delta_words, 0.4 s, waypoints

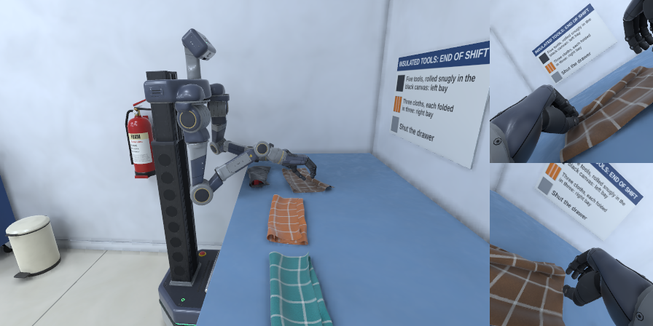R 255 395 1046, 47 88 2, 88 -47 -8, 20, tips 14 29 124, 22 65 126, 4 63 125, -13 64 122, -27 64 109. L 235 426 1278, 70 70 -16, -69 72 9, 0, tips 15 -39 125, 21 -52 126, 4 -50 126, -13 -47 122, -27 -49 109. Base. Camera 1282, -1 30 95, 100 4 0

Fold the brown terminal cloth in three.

R right 37 up 6 near 1 ccw 4 tipleft 11 open 11t501495501i499506500m500506500r500507500l500508500 L right 0t501483495i500509497m500505498r500500500l500500500 B500500500
